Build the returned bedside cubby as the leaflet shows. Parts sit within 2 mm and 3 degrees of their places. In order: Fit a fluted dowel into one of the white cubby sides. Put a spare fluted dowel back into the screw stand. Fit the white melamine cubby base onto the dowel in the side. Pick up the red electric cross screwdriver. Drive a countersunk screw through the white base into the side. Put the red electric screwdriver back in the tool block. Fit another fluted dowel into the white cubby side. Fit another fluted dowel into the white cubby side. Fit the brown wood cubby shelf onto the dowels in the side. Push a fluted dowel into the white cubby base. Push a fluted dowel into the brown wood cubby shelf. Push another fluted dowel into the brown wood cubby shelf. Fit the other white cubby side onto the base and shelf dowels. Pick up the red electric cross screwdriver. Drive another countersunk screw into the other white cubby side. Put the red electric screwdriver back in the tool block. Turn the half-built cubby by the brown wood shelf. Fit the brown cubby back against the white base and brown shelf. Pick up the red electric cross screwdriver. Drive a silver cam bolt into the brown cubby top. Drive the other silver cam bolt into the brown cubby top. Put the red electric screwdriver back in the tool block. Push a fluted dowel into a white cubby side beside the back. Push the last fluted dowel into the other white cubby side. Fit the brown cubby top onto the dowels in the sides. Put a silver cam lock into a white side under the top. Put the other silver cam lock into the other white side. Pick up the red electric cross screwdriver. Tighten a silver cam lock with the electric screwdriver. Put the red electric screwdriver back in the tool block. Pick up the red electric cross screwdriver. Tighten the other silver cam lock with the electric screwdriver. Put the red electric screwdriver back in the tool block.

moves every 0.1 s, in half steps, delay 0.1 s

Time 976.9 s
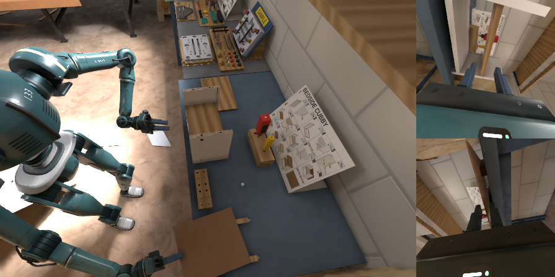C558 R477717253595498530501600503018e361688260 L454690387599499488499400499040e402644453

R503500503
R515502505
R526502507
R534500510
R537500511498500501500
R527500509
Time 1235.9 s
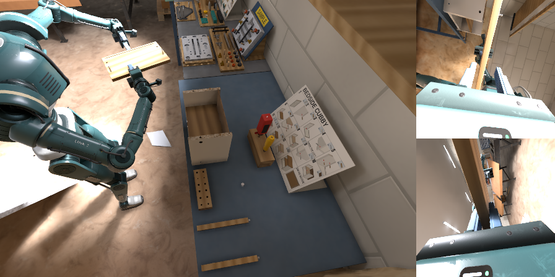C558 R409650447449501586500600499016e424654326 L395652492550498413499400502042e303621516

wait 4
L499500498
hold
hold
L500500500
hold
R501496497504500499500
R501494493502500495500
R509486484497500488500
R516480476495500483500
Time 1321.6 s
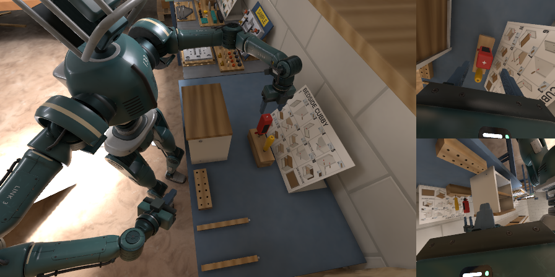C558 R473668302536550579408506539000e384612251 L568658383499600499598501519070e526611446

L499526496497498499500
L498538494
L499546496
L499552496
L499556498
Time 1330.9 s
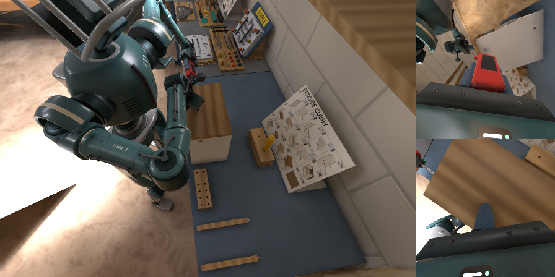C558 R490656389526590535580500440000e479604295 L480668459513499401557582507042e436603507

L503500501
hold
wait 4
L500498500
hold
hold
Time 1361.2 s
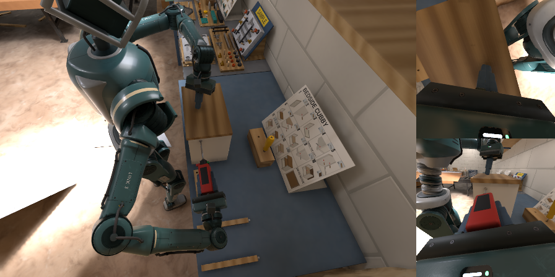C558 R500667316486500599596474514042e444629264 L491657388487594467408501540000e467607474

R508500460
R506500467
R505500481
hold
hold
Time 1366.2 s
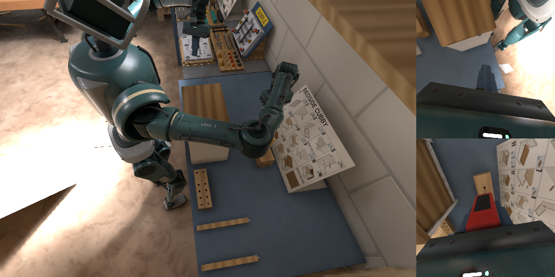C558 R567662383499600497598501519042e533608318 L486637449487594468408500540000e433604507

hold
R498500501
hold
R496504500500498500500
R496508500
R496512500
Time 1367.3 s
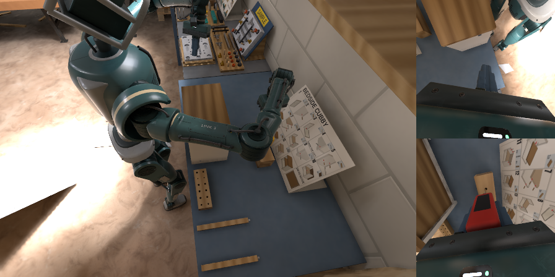C558 R566669383499600497598501520042e533611317 L486636449487594468408500540000e432604507

R500508500
hold
hold
R498506501 L500500500500500500540
R497516499 L500500500500500500540
R497534499 L500500500500500500540
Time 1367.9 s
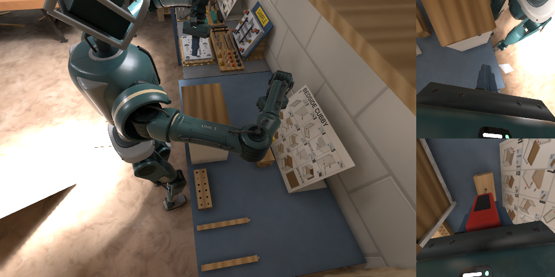C558 R566671383500600498598501520042e532613317 L487636449487594468408500540005e433604507

R499546498 L500500500500500500540
R499548498499498503500 L500500500500500500540
R497542499 L498500501500500500540
R497530499 L498500501500500500534
R497516499498500501528
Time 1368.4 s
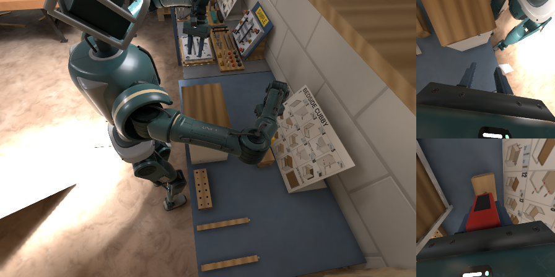C558 R566683383500600498598501521042e532617318 L486637449487594468408500540054e432604507

R497506499
L499500498
hold
hold
hold
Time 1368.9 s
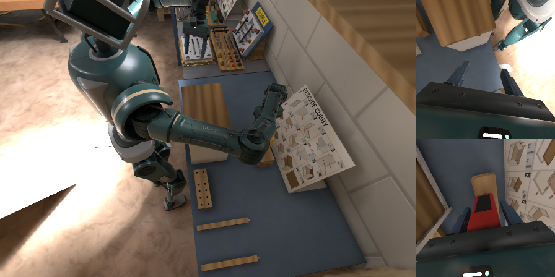C558 R566684383499600497598501521070e532618318 L486637449487594468408500540070e433604507

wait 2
R500498500
R500492500
R500480500
R501454502e502474499
R501430502
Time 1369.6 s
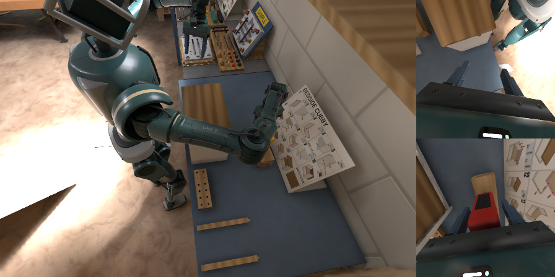C558 R566679383499600497598501521070e533615318 L486637449487594468408500540070e433604506

R501414502
R501410502501502502500
R501408504
R501410504500500500500
R501424504
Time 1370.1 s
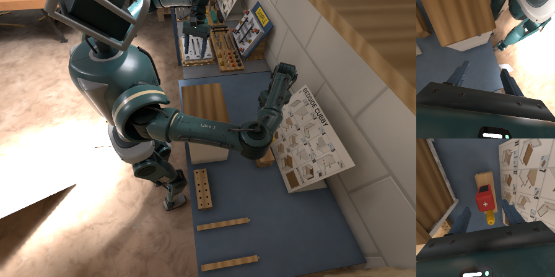C558 R566655383499600497598501520070e532607318 L486637449487594468408500540070e433604506

R501442502e500474506
R500468500e500480504
R501488502
hold
hold
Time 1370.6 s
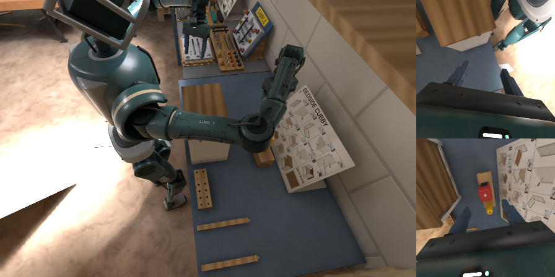C558 R566647384499600497598501521070e532603319 L486637449487594468408500540070e433604507

hold
hold
hold
hold
hold
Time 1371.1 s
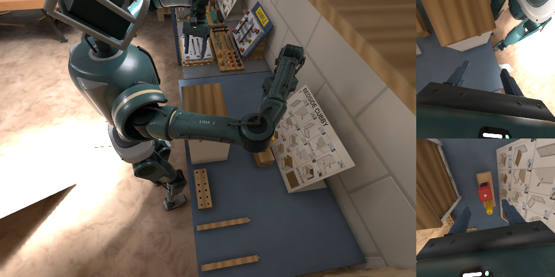C558 R566647384499600497598501521070e532603319 L486637449487594468408500540070e433604507

hold
hold
hold
hold
hold
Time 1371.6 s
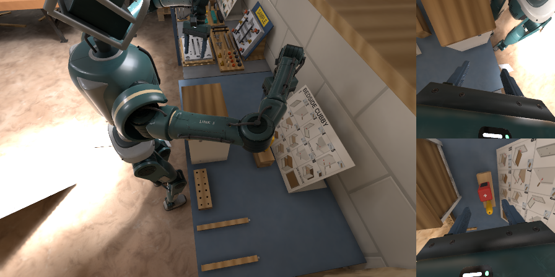C558 R566647384499600497598501521070e532603319 L486637449487594468408500540070e433604506

done
